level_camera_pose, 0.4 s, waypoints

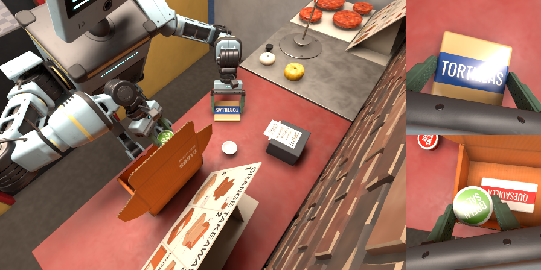R -161 609 386, 43 89 -16, -36 0 -93, 56. L 66 723 590, -3 87 -49, -100 -1 4, 110. Base. Camera 1543, -4 84 54, 100 5 0
R460652347543589484464500407056 L517681398497587451400499504110 B500500500

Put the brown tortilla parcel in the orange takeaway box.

R460652347543589484464500407046 L517678398498587451400500504100
